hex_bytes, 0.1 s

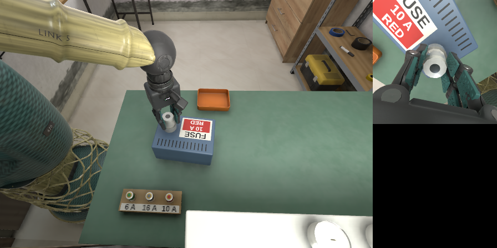R -70 447 326, 0 100 0, -89 0 -47, 36. Camera 599, -2 83 56, 100 3 0

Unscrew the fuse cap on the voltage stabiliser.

800800800800800800838
